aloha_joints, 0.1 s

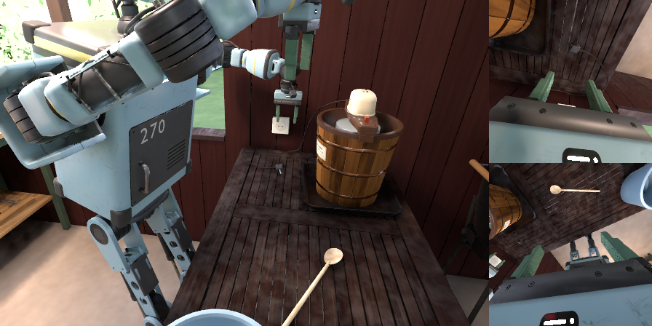R joints 125 -1 -73 64 -74 115 -108, 431 39 560, -1 0 -100, 0 -100 0, 110. L joints 100 105 -95 110 88 -84 -71, 264 582 246, -1 0 -100, -97 -23 1, 62. Torso joints 501. Base. Camera 585 -594 675, -36 81 -47, 92 40 0
[1.738, 1.833, -1.666, 1.928, 1.535, -1.460, -1.238, 0.56, 2.181, -0.023, -1.267, 1.117, -1.298, 1.999, -1.878, 1.00, 0.501, 0.000, 0.000, 0.000]

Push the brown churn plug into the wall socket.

[1.682, 1.856, -1.738, 1.931, 1.505, -1.336, -1.253, 0.56, 2.182, -0.023, -1.267, 1.116, -1.299, 1.999, -1.879, 1.00, 0.502, 0.000, 0.000, 0.000]
